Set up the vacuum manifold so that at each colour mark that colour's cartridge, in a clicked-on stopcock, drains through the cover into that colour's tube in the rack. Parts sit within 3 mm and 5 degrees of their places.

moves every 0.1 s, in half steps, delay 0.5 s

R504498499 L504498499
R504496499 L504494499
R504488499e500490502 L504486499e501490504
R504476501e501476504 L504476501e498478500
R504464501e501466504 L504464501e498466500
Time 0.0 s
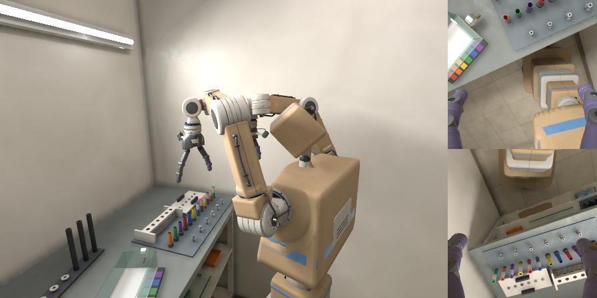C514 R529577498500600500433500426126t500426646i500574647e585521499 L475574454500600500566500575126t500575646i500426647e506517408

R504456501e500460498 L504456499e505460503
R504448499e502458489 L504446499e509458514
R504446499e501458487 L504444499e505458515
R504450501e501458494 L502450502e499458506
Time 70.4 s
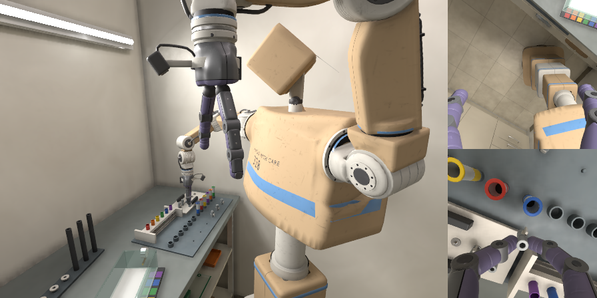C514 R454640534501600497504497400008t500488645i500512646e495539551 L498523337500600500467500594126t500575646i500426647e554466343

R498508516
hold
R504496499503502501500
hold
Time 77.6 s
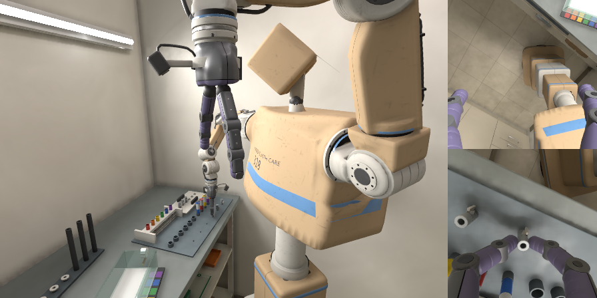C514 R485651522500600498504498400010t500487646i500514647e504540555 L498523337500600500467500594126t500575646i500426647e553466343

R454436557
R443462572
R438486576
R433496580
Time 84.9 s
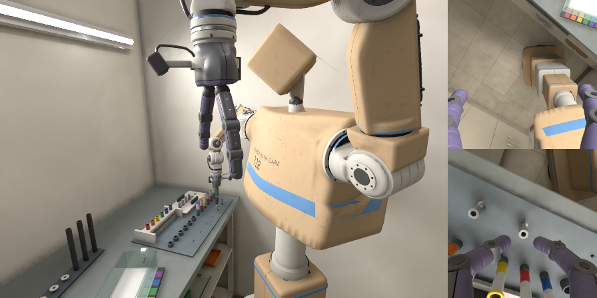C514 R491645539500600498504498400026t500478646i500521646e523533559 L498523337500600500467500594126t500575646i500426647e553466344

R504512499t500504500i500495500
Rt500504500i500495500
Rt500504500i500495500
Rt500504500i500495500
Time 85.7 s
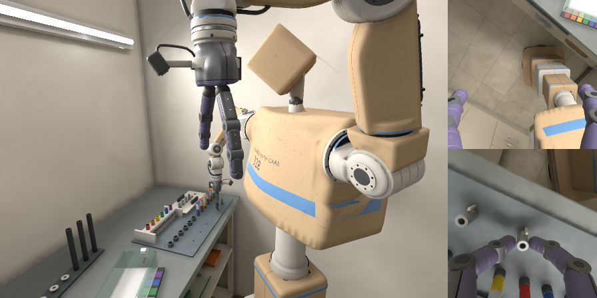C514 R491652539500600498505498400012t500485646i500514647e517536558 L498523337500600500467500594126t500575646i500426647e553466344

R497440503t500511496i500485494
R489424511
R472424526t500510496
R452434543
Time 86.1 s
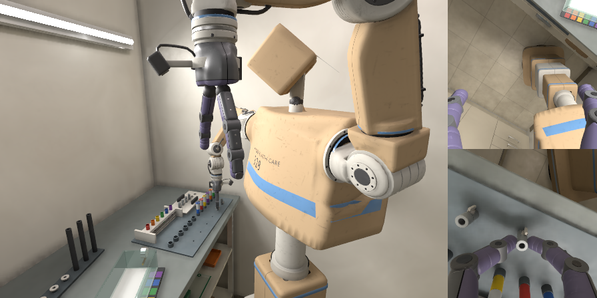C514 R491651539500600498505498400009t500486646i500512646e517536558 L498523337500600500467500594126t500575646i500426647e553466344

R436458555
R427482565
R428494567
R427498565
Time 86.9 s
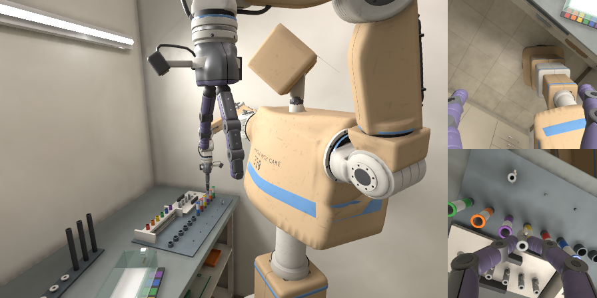C514 R476631551500600497504497400008t500487646i500512646e521531558 L498523337500600500467500594126t500575646i500426647e553466344

R474548526
R491538510
R501520504
hold
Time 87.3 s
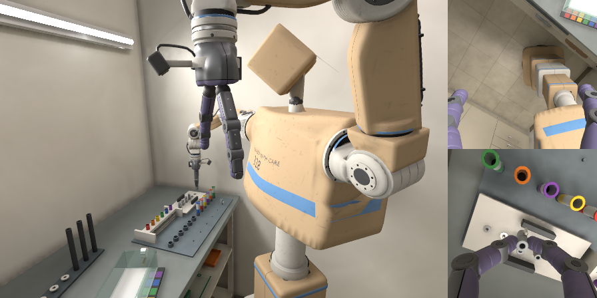C514 R458632567501600496504496400008t500487646i500512646e501537554 L498523337500600500467500594126t500575646i500426647e553466343

hold
hold
hold
hold
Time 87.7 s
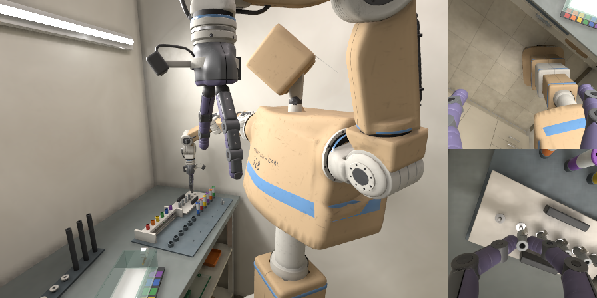C514 R453643572501600497504497400008t500487646i500512646e493543550 L498523337500600500467500594126t500575646i500426647e553466343

R503502497502500499500
R504506494
R504506494501502497500
R503506497
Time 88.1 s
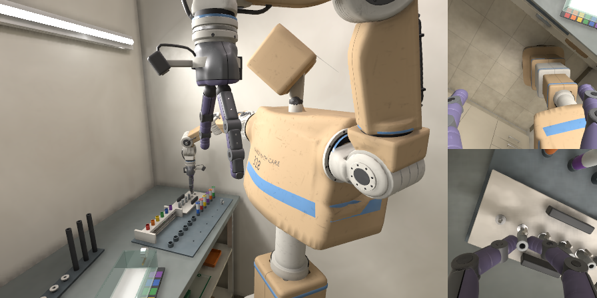C514 R453643572500600498504498400008t500487646i500512646e494543550 L498523337500600500467500594126t500575646i500426647e553466344

R504508499
R504506500
R504502499
hold
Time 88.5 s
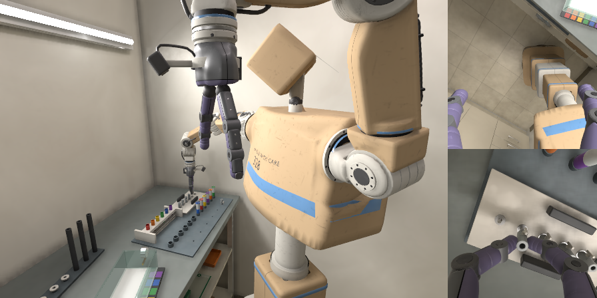C514 R453644572501600498504498400008t500487646i500512646e493543550 L498523337500600500467500594126t500575646i500426647e553466343

hold
hold
R504498499t500518491i500472485
R504502499t500529482i500458470
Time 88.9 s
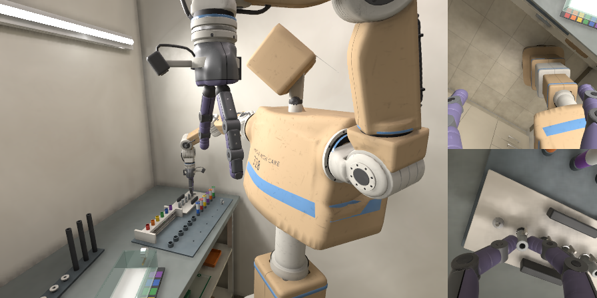C514 R453646572502600499503499400008t500487646i500512646e492545549 L498523337500600500467500594126t500575646i500426647e553466344

R504508500t500533478i500454463
R504510500t500533478i500454463
R503514501
R503518501
hold
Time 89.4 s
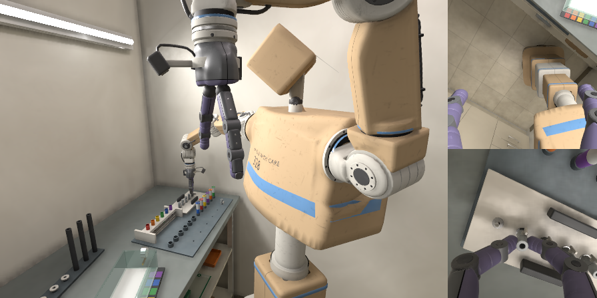C514 R453647572502600499503499400007t500488645i500511646e491545549 L498523337500600500467500594126t500575646i500426647e553466343

R503516497
R503516497502498499500
hold
hold
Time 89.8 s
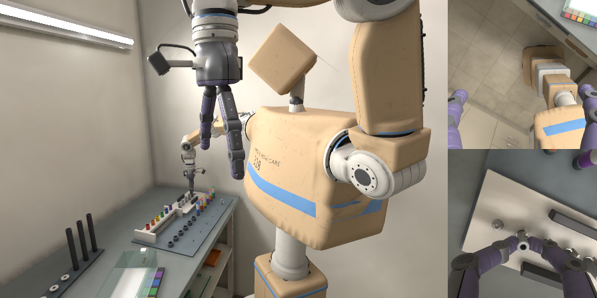C514 R453648572501600498503498400005t500489644i500511645e490547548 L499523336500600500467500594126t500575646i500426647e553466344

R502502499
R502490499
R502490499
R504490499
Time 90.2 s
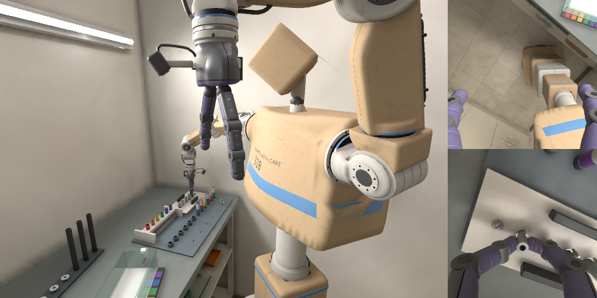C514 R453648572501600499504499400005t500489644i500511645e491547548 L499523337500600500467500594126t500575646i500426647e553466344

hold
hold
hold
R503498497t500522488i500466479
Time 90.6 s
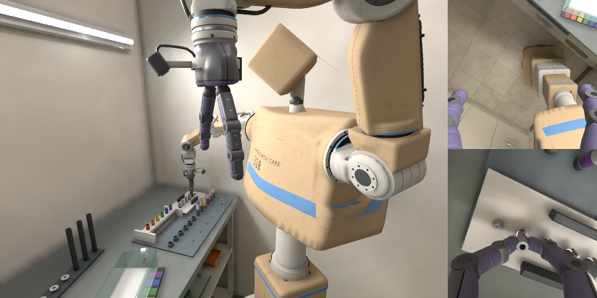C514 R453647572502600499504499400005t500489644i500511645e491546548 L498523337500600500467500594126t500575646i500426647e553466344

Rt500506498i500491497
Rt500499500i500501500
R503492497
R503482497t500499499i500502499
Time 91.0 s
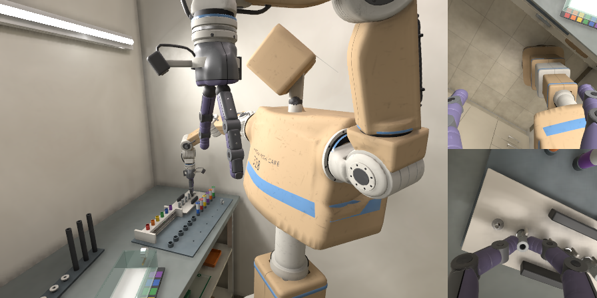C514 R453647572502600499504499400005t500489644i500511645e492545549 L498523337500600500467500594126t500575646i500426647e553466343

R505466496t500497499i500503499
R520450490t500493500i500508500
R541442484i500507501
R567456473498500501500t500496501
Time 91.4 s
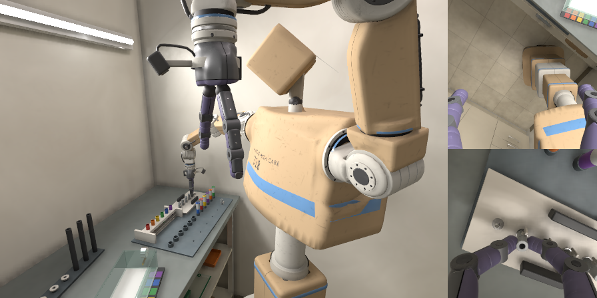C514 R453647572502600499504499400010t500486645i500513646e492545549 L498523337500600500467500594126t500575646i500426647e553466343

R587476465e582466528
R595490462498500501500
R594498461
R599500461498500501500
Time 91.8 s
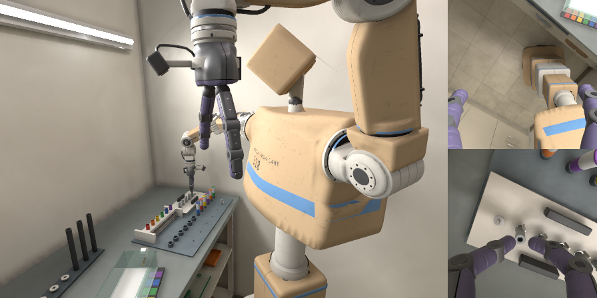C514 R455641571502600499504499400017t500482645i500516645e496541551 L498523337500600500467500594126t500575646i500426647e553466343

R592502461496500501500
R583516465
R574532471
R545538484
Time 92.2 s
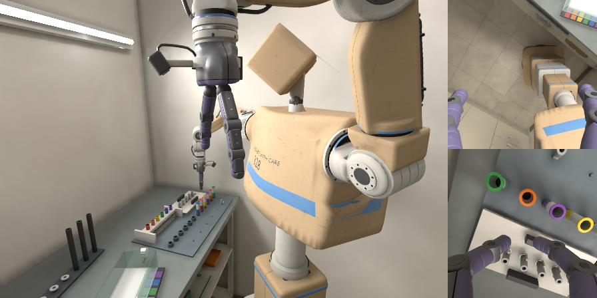C514 R474635564501600499504499400025t500478646i500520646e519531558 L499523337500600500467500594126t500575646i500426647e553466343

R520534492
R507518497
hold
hold
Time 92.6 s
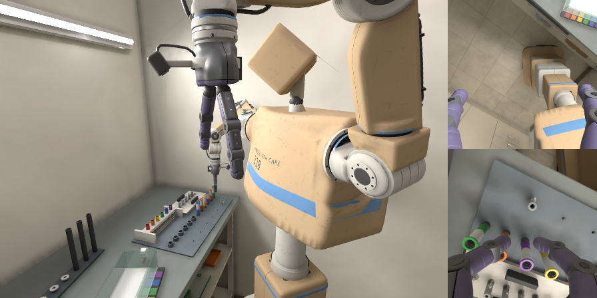C514 R491637557500600498504498400025t500478646i500520646e529527558 L499523337500600500467500594126t500575646i500426647e553466343

hold
R504512499e496514501
R505528496t500504500i500496500
R503532497
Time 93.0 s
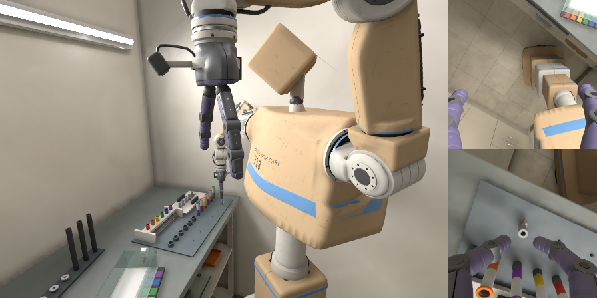C514 R497645555500600498504498400025t500478646i500520646e529529559 L498523337500600500467500594126t500575646i500426647e553466343

R502524499t500504500i500495500
R502512499t500504500i500495500
Rt500504500i500496500
Rt500504500i500495500
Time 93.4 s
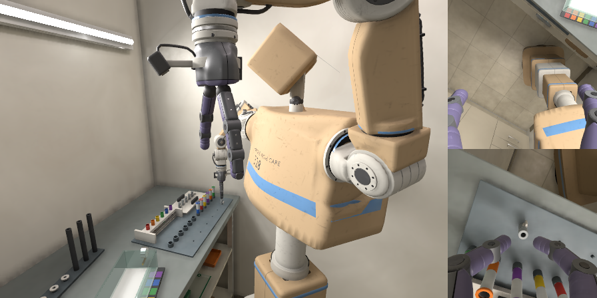C514 R497647555500600498504498400025t500479646i500520646e528531559 L499523337500600500467500594126t500575646i500426647e553466343

Rt500504500i500495500
Rt500500501i500499499
R502494499t500504498i500493497
R502482499t500508496i500487494
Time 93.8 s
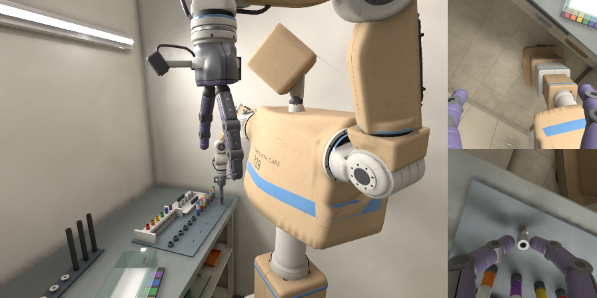C514 R497652555500600498504498400014t500484646i500515646e525533559 L498523337500600500467500594126t500575646i500426647e553466343

R502466499t500510495i500485493
R498442501
R490426506t500510496i500485494
R471422520
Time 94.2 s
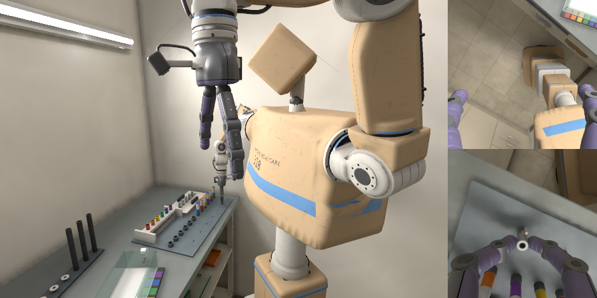C514 R497652555500600498504498400010t500486646i500513647e525533559 L498523337500600500467500594126t500575646i500426647e553466343

R450430533
R433458542
R420480549
R417494552
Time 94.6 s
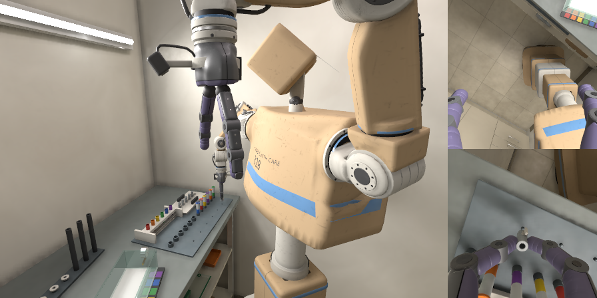C514 R496643555500600498504498400008t500487645i500512646e531527558 L498523337500600500467500594126t500575646i500426647e553466343

R420498553
R420500553
R423508550
R436528540
